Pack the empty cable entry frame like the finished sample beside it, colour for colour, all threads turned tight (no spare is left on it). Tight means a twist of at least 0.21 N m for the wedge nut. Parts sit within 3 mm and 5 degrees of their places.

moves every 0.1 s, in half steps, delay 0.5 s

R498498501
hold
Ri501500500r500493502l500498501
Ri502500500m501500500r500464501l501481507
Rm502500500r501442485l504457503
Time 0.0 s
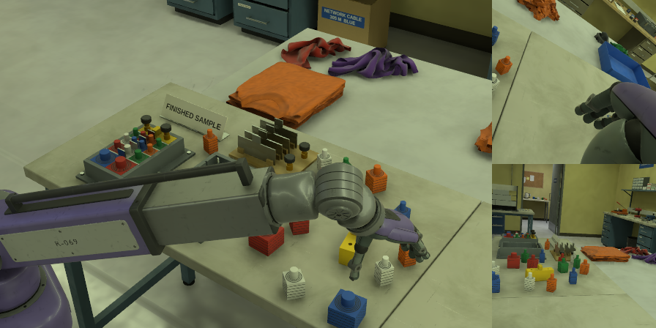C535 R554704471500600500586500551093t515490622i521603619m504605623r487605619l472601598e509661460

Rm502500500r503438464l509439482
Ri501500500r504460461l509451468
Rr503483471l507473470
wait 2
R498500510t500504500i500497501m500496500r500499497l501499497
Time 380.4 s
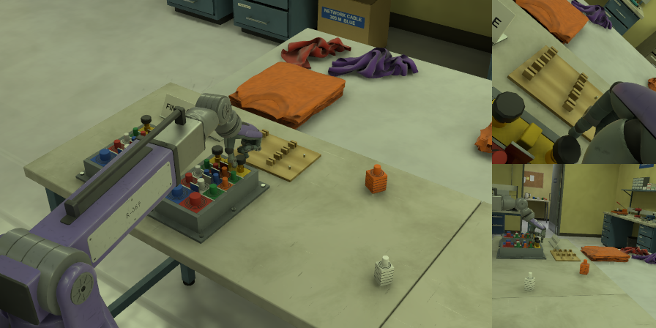C535 R490753619499600499561502579016t514523622i517572623m506536581r492530575l482532565e465702572

Rt509507499
Rt509506499i495493498
Rt509505499i494493499
Rt510505498i493494498
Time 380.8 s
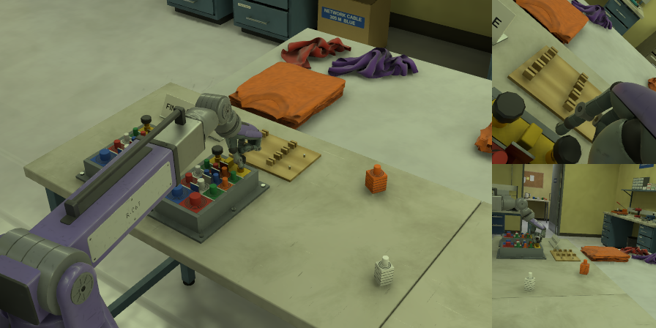C535 R490753619499600499561502579004t497531622i532563623m506536581r492530575l482532565e465703572

Rt511505498i492493498
Rt512506498i492493498
Rt512508497i493492497
Rt511509497i494491498
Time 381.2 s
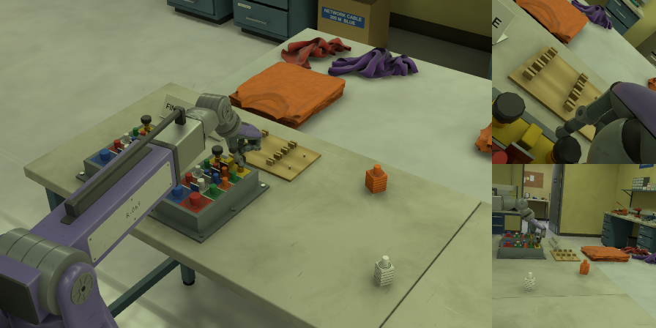C535 R490753619499600499561502579000t500534622i530561622m506536581r492530575l482532565e465703572

Rt510510497i496490498
Rt504499500i496501500
Rt502496500i498504500
Rt501496499i499505500
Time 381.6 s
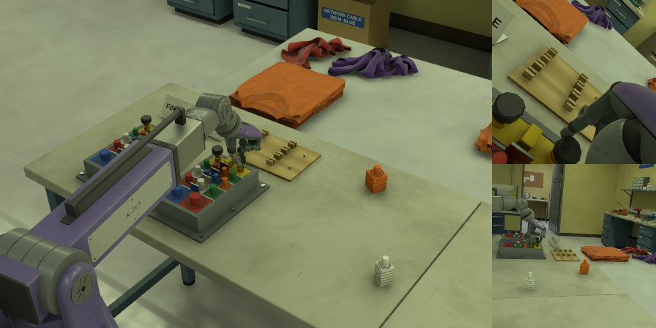C535 R490753619499600499561502579006t506529622i523565623m506536581r492530575l482532565e465703572

Rt497497499i503503500
Rt490500500i510500500
Rt484505500i515495500
Rt485508500i515492499
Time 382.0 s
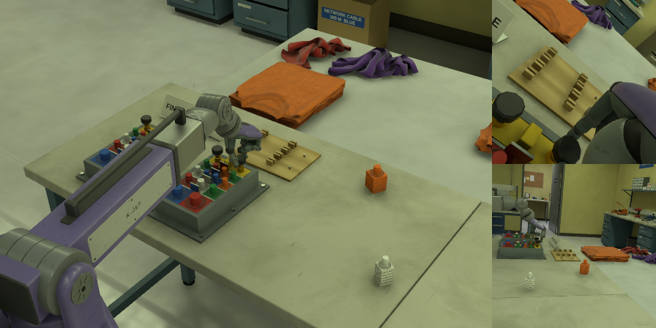C535 R490753619499600499561502579010t514527623i516567623m506536581r492530575l482532565e465703572

Rt492509500i508492499
Rt501510500i500491499
Rt507511499i494489498
Rt508510499i493489498
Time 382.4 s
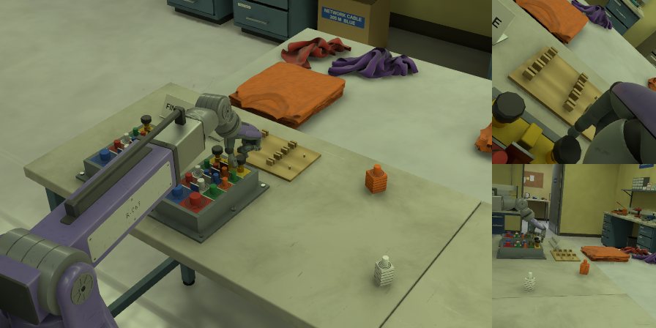C535 R490753619499600499561502579015t511523622i519571623m506536581r492530575l482532565e465703572

Rt509506499i495493498
Rt509505499i494493498
Rt510505498i494494498
Rt511505498i493494498
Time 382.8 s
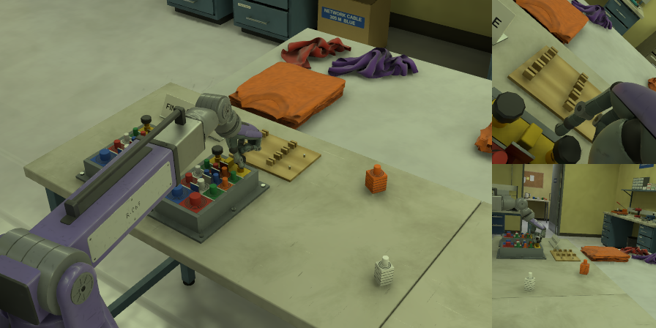C535 R490753619499600499561502579001t498532622i532562622m506536581r492530575l482532565e465703572

Rt512506498i493493498
Rt512507498i493492498
Rt511509497i493491498
Rt510510497
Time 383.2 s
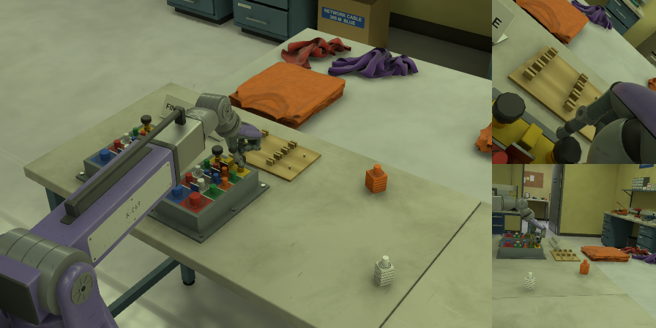C535 R490753619499600499561502579000t501533622i529561623m506536581r492530575l482532565e465702572

Ri497490498
Rt503498499i498502500
Rt502495499i499505500
Rt499496499i501505500
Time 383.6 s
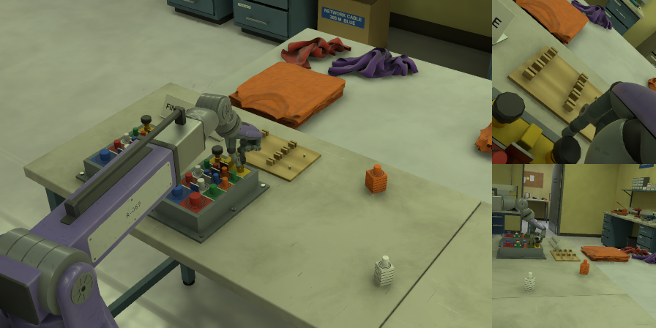C535 R490753619499600499561502579007t508529623i522566623m506536581r492530575l482532565e465703572

Rt493498500i507502500
Rt486503500i513497500
Rt484507500i516493500
Rt489509500i511492499
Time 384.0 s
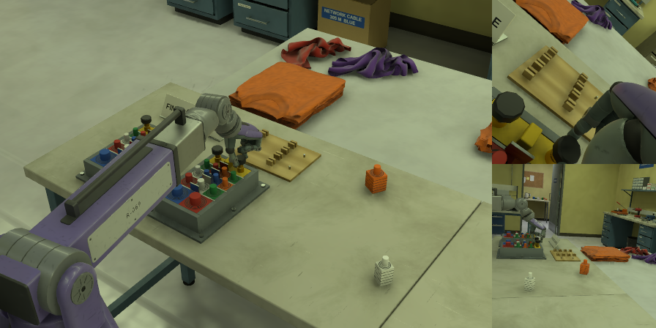C535 R490753619499600499561502579010t514527623i516567623m506536581r492530575l482532565e465703572

Rt497509500i503491499
Rt505511499i496489498
Rt508511499i493489498
Rt509506499i494492498
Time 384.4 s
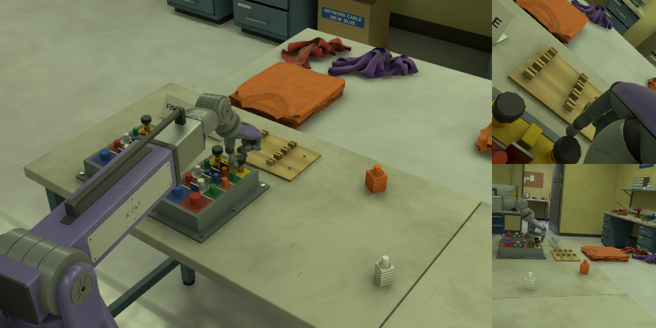C535 R490753619499600499561502579015t508523622i522571623m506536581r492530575l482532565e465703572

hold
Rt510505499i494493499
Rt510505498i493493498
Rt511506498i492493498
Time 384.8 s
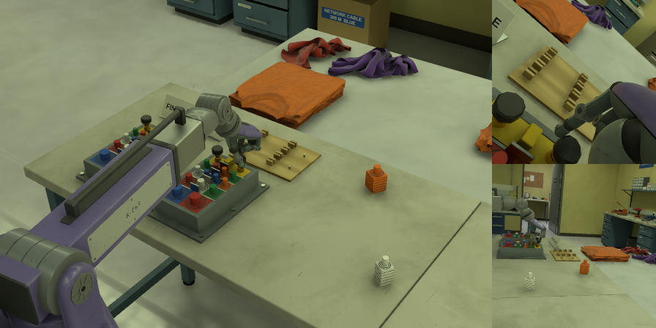C535 R490753619499600499561502579000t499534622i532561622m506536581r492530575l482532565e465703572

Rt512507498i492493498
Rt512508497i493492497
Rt511509497i494491498
Rt509510497
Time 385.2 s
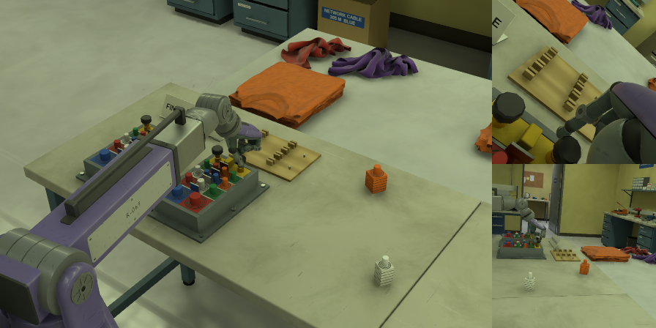C535 R490753619499600499561502579001t501533622i529562623m506536581r492530575l482532565e465703572

Rt504499500i497501500
Rt502496500i499504500
Rt501496499i500505500
Rt496497499i505503500
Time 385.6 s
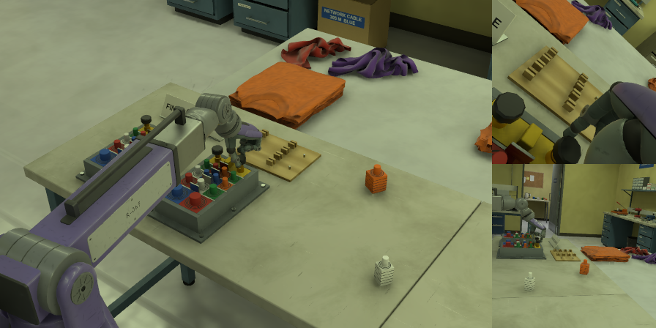C535 R490753619499600499561502579008t509528623i520566623m506536581r492530575l482532565e465702572

Rt488501500i511499500
Rt484506500i516494500
Rt485508500i513492499
Rt493509500i506492499
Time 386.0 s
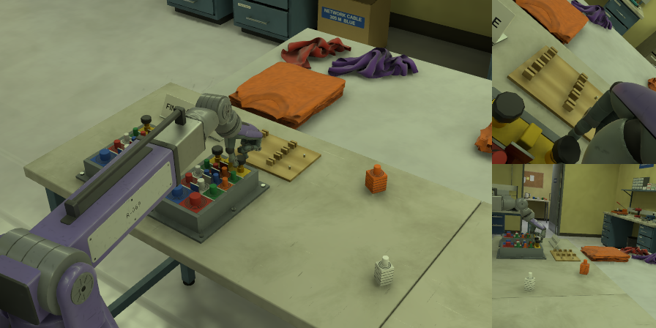C535 R490753619499600499561502579012t514525623i515569623m506536581r492530575l482532565e465703572

Rt502510499i498491498
Rt508512499i494489498
Rt510507499i494491498
Ri495493499
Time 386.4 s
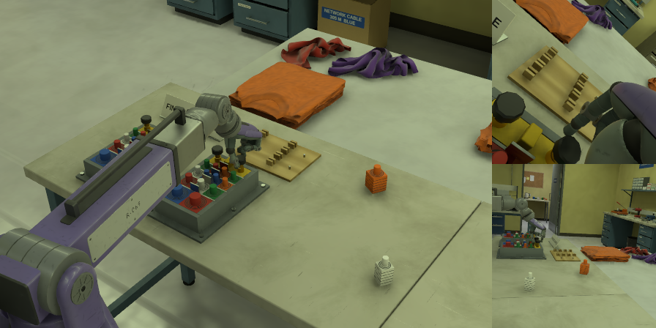C535 R490753619499600499561502579013t504525622i526569623m506536581r492530575l482532565e465703572

Rt509505499i494493498
Rt510505499i494493498
Rt511505498i493493498
Rt512506498i493493498
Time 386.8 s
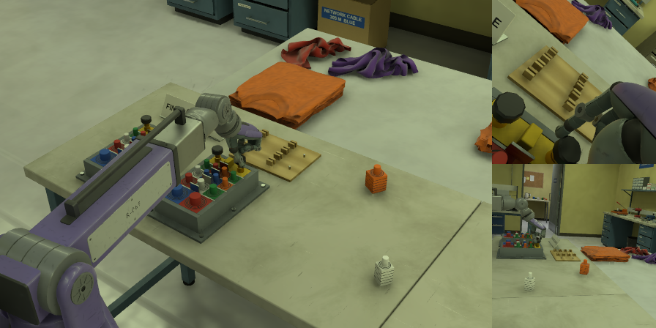C535 R490753619499600499561502579000t499534622i531561622m506536581r492530575l482532565e465703572

Rt512507497i492492498
Rt512508497i493491498
Rt512509497i495490498
Rt507499500i496501500
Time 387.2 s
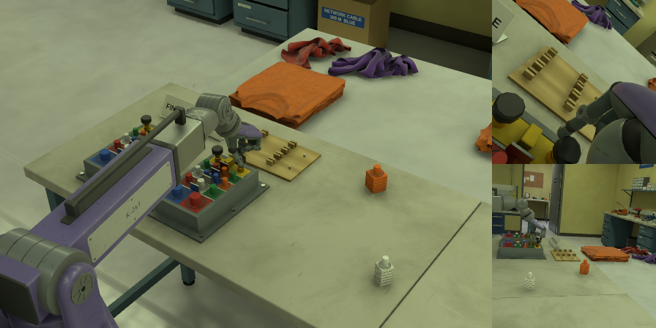C535 R490753619499600499561502579002t502532622i528563623m506536581r492530575l482532565e465702572

Rt506497500i498504500
R500498496t504496500i498505500
Rt499497500i502504500
Rt491499500i508501500
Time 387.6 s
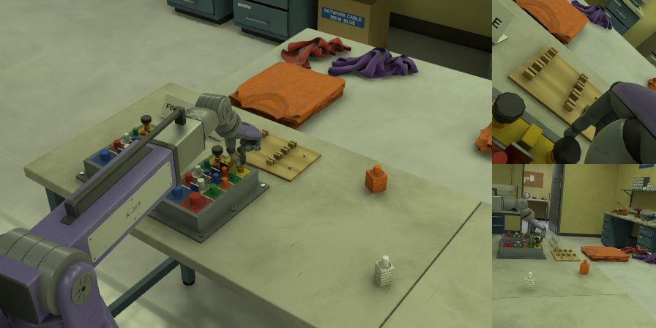C535 R490753619499600499561502579008t508528622i519566623m506536581r492530575l482532565e465703572

Rt485504500i514496500
Rt484508500i515492499
Rt490509500i509492499
Rt499510500i502491499
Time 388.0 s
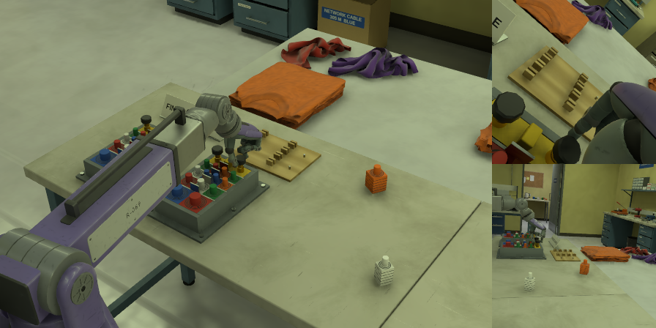C535 R490753619499600499561502579013t515525622i515570623m506536581r492530575l482532565e465703572

Rt506511499i495490498
Rt509511499i494489498
Rt509506499i494492498
Rt509505499
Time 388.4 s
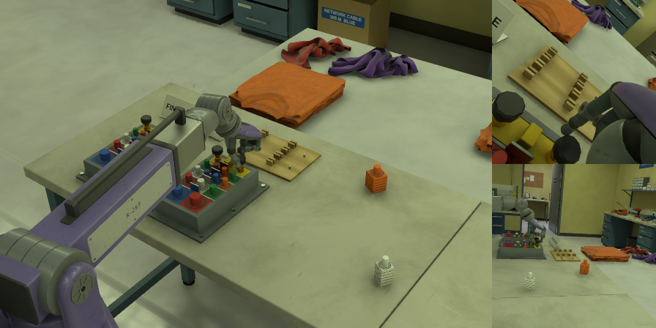C535 R490753619499600499561502579010t501526622i529568623m506536581r492530575l482532565e465703572

Rt510505498i494493498
Rt511505498i493494498
Rt513505498i492494498
Rt514505498i492493498
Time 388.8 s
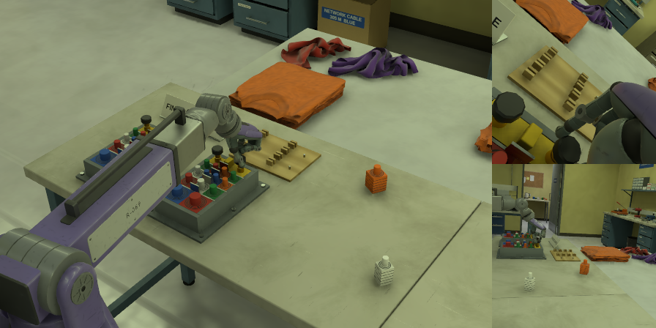C535 R490753619499600499561502579000t500535622i530561622m506536581r492530575l482532565e465703572

Rt515506498i493492498
Ri494491498
Rt513508498i496490498
Rt509505499i498492499
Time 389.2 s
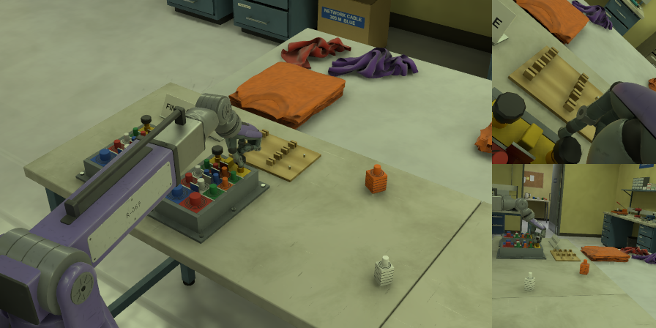C535 R490753619498600499561502580002t501533621i526563623m506536581r492530575l482532565e465703572

Rt508498500i498500499
Rt509493501i499506500
Rt508493501
hold
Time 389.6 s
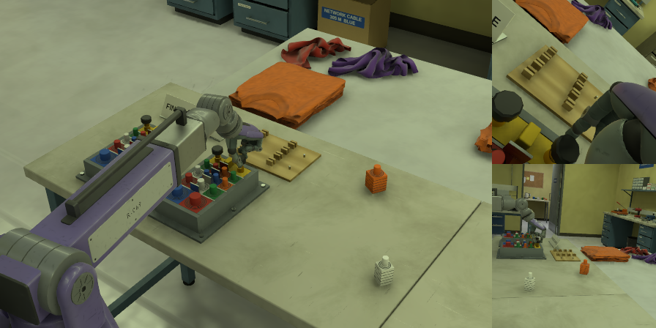C535 R491753618499600499561502579006t507530621i518566623m506536581r492530575l482532565e465703572

hold
hold
hold
Rm500500502r500500501l500500501
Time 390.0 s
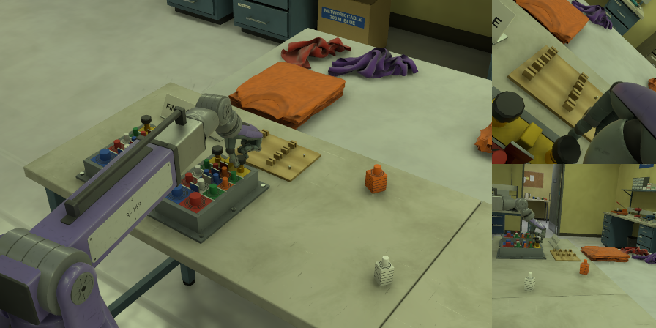C535 R490753619499600499561502579012t513525622i515570623m506536581r492530575l482532565e465703572

Ri500503500m500501503r499501503l500501505
Rl500501506
Rt500501500m500501502
Rt500504499i500491499m500500503
Rt500506500i500489499m500500503
Rr500500499
Rt500504500i500501500
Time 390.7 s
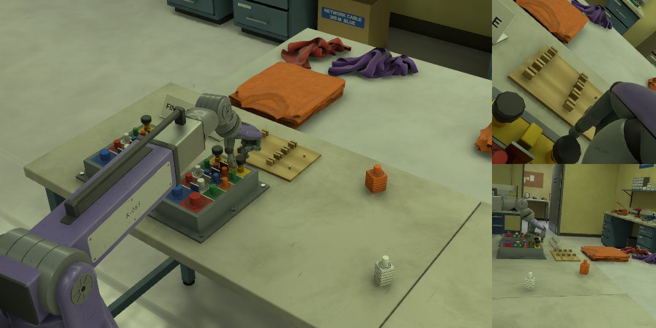C535 R490753619499600499561502579017t515522622i515572623m506536582r492530576l482532566e465703572

Rt501510497i502490498m500500499r500500498l501500500
Rt502524491i504475493m500498496r501499496l501499497
Rt504535483i507462485l501499496
R499498498i507462484m500498496r500499496l501499496
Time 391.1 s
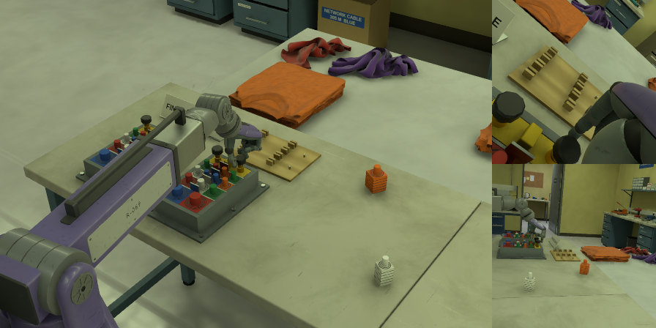C535 R490753619499600499561502579012t515525622i515568623m506536586r491531579l482532570e465703572

Rt504535482i507462484m500498496r500499496l501499496
Rm500498496r500499496l501499496
R499498498500502500500m500499496r500499496l501500496
R501498497500508500500m500499496r500499496l501500496
R501498497500514500500m500499496r500499496
R499498498500516500500t505535483m500499496r500499496l500500497
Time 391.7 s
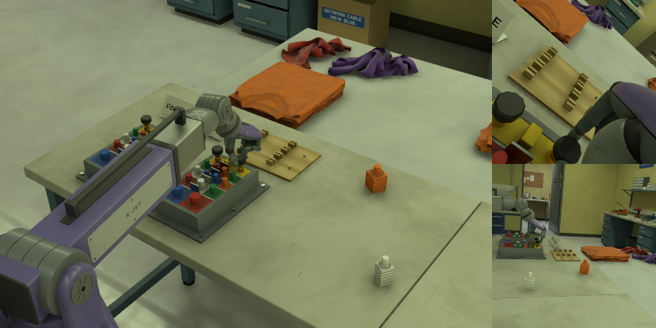C535 R490753619499600499561502579007t515528622i515566623m506535583r492530575l483531566e465703572

R499498498500516500500m500499496r500499496
R501498497500516500500m500499496r500500496
R501498497500514500500
R501498497498516501500t508535482m500500497r500500497l500501499
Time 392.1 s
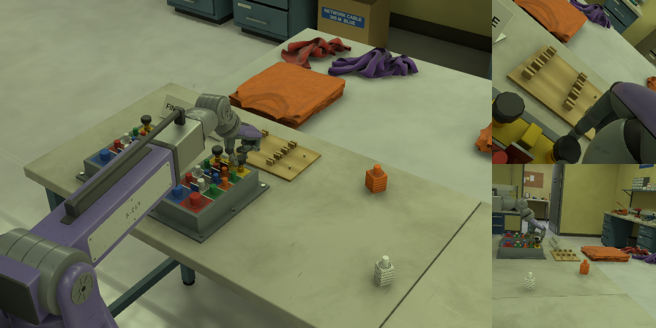C535 R490753619499600499563502578006t515528621i516566623m507533578r492529571l484531561e465703572

R500498496498516501500
R500498496500516500500
R500498496500516500500
R501498497500516500500t511535482m500501499r500501498
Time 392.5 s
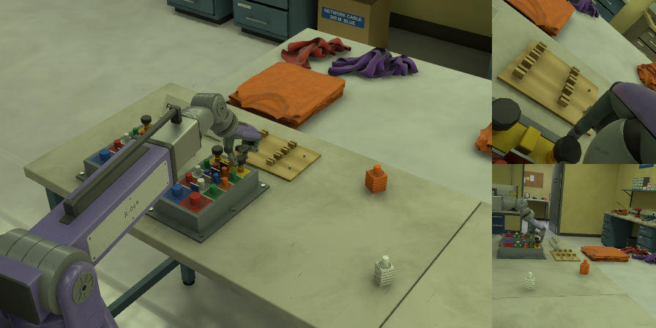C535 R490753619499600499571501571006t513528621i516566623m507532573r492528567l484530558e462703574

R501498497500516500500
R500498496500516500500
R500498496498516501500
R500498496498512501500t513536482
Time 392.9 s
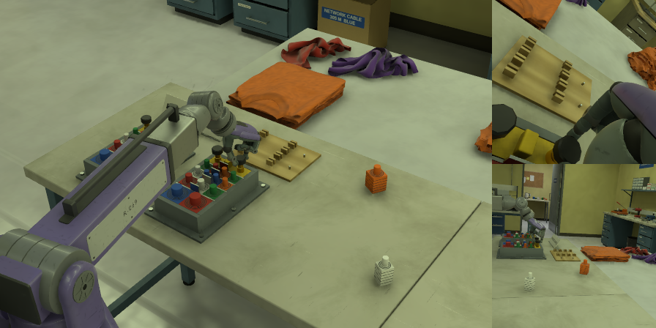C535 R490753619498600499578502563005t511529621i517566623m507532571r492528565l483531556e461703576

R500498496500508500500
R500498496500506500500t514536482i505463485
R500498496500506500500
R500498496500506500500
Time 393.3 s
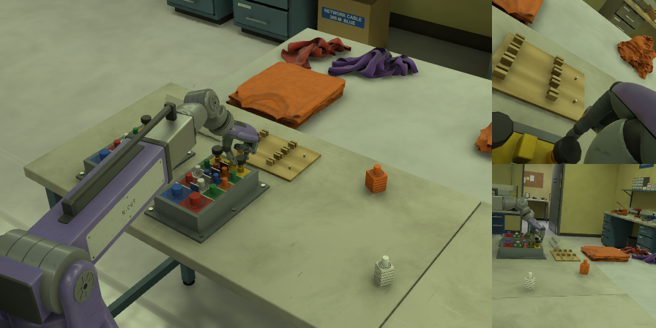C535 R490753619498600500584501554006t511529621i517566623m507533570r492529564l483531556e459703577

R498498496498506501500t515536481
R498498496498508501500
hold
R498498496500506500500
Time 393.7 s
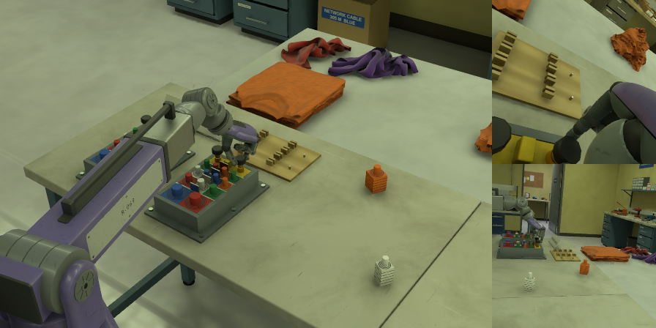C535 R490753619498600500587502549006t511528621i517566623m507533570r492529564l483531556e458703578

R499498498500506500500
R499498498500508500500
R499498498500508500500t515536481
hold
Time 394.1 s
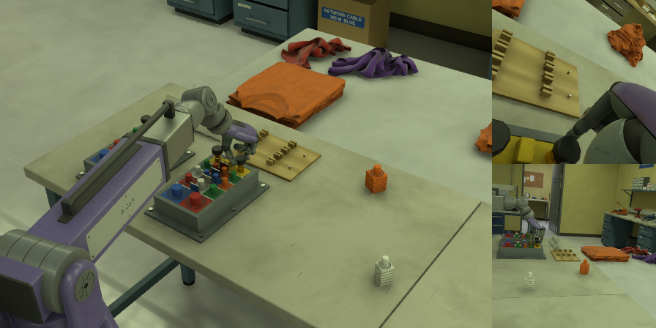C535 R490753619498600500589502546006t512528621i517566623m507533570r492529564l483531556e458702579

R499498498500506500500
R498498496498508501500t516537481i506464485
R501498497498508501500
R501498497500508500500
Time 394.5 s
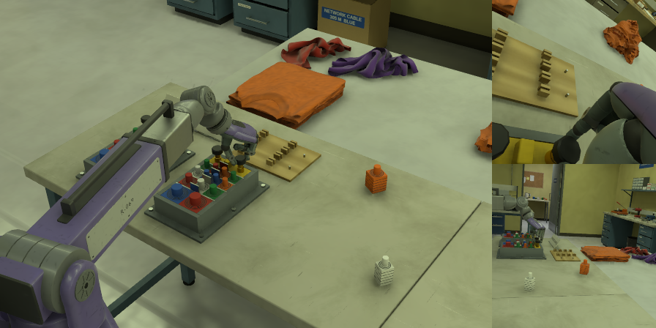C535 R490753618498600500590501543006t512528621i517566623m507533570r492529564l483531556e458703580

R498498496500508500500t516537480i507465486
R498498496500508500500
hold
R499498498500506500500
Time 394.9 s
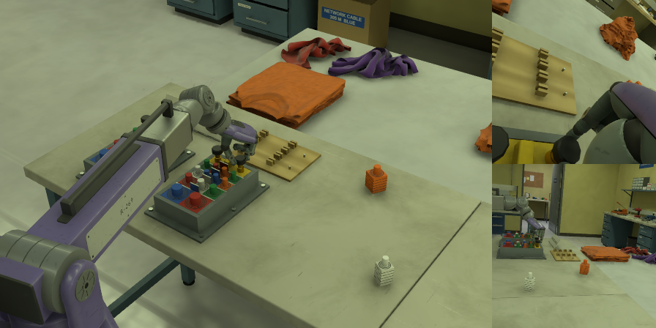C535 R490753618498600500592502539006t513528621i517566623m507533570r492529564l483531556e457703581

R499498498500500500500
hold
hold
hold
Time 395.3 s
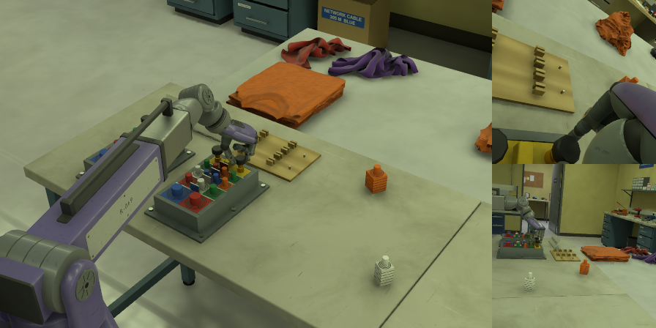C535 R490753618498600499593502536006t514528622i515565623m507533570r492529564l483531556e457703582

hold
Rt511527488i504475492
Rt504508498i501492499r500500499
Rt500499500i500501500r500500499
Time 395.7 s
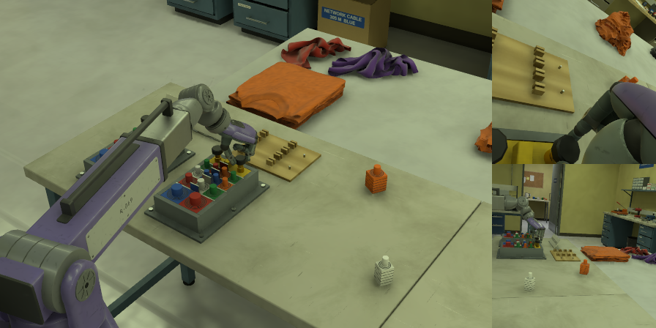C535 R490753618498600499593502536006t515528622i515565623m507533570r492529564l483531556e457703581

Rr499500500
Rt501499500r499500500
Ri500501500r500500499
Rt501497500i500503500m500500501r501500500l500500501
Rt502492500i500508500m500500505r500500503l500500502
Rt501493500i500508500m500501506r499501507l500500505
Rt501497500i500505500m500502510r499501505l500500510
Rt500501500i500500499m500501506l499501510
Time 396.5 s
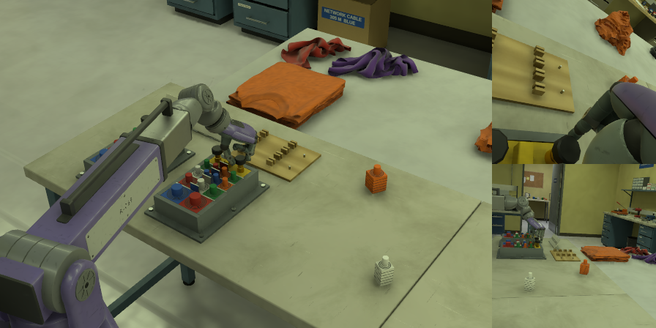C535 R490753618498600500593502536010t514525622i515568623m507533570r492529565l483531556e457703582

Rt500502500i500498500m500501504r500501503
Rm500501503r500501503
Rt500501500m500501503r500501503
Rr500501503l501501502
Rm499501503r500501503
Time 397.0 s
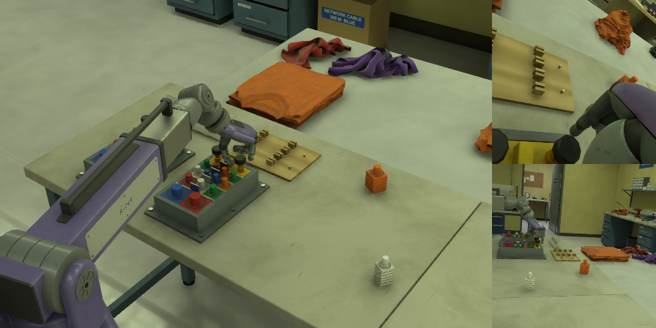C535 R490753618498600499594502535021t515519622i515576623m507534577r492529570l483531561e457703582

Rm499501503
Rt500501500l500500501
R501490497t500497500i500503500m500501502
R501478497t500494500i500506500l500500501
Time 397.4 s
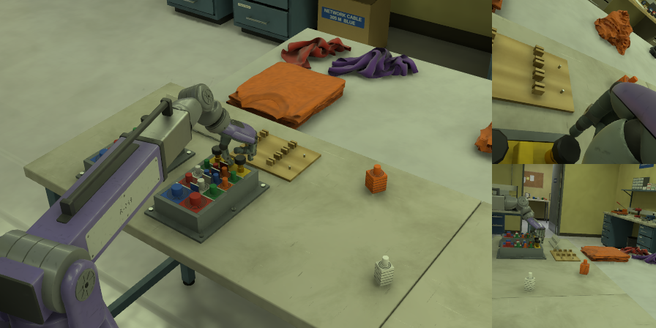C535 R490753618498600499594502535018t515521622i515574623m507535583r492531576l482532568e457703582

R498458496l500500501
R497438493m500500501
R493422483
R489412474
R484414468
R482422466l501500501
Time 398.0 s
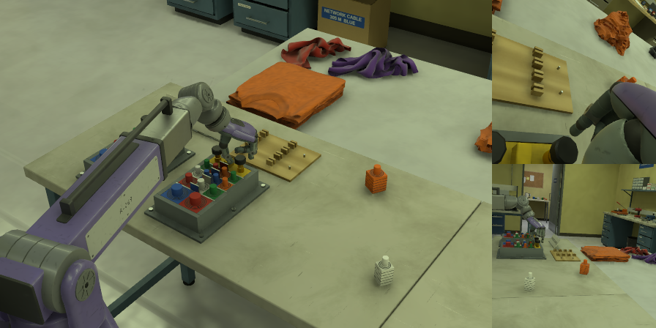C535 R490751618498600500594502535022t515519622i516576623m506536586r492532578l482533569e457701582

R485440469
R490458476
R494476485
R497490493
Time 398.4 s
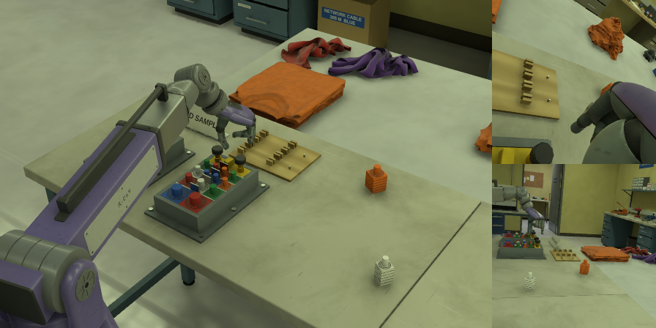C535 R489737616498600500594502535028t515515622i516580623m506536587r492532578l481532570e456689579

R499496498
hold
hold
hold
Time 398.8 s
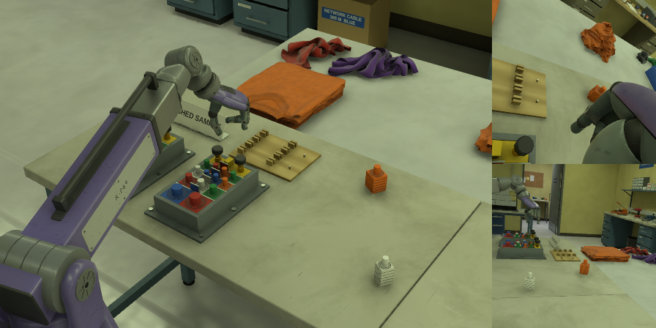C535 R486724610498600500594502535028t515515622i516580623m506536587r492532578l482532570e453679574

hold
hold
hold
hold
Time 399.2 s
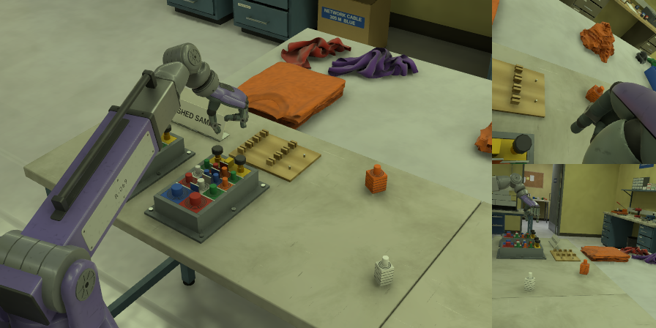C535 R485723610498600499594502535028t515515622i516580623m506536587r492532578l482532570e452678573

hold
hold
hold
hold
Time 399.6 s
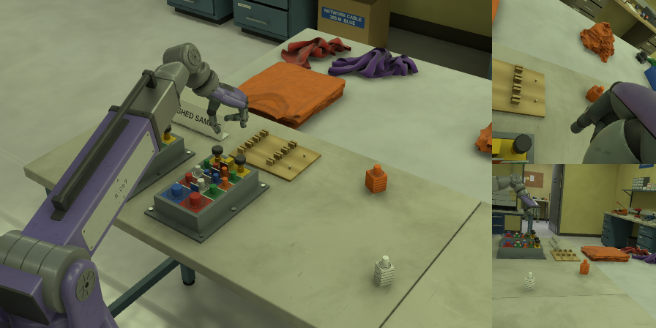C535 R485723610498600499594502535028t515515622i516580623m506536587r492532578l482532570e452678573

hold
hold
hold
hold
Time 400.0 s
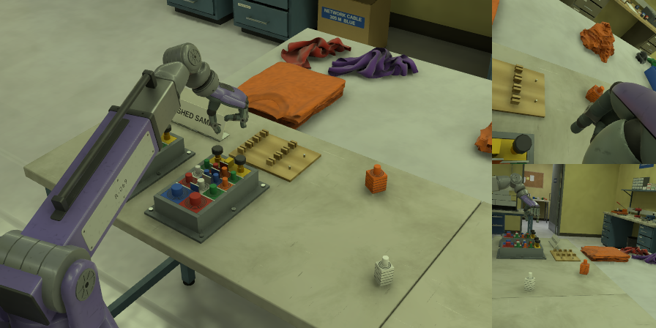C535 R485723610498600499594502535028t515515622i516580623m506536587r492532578l482532570e452678573

done
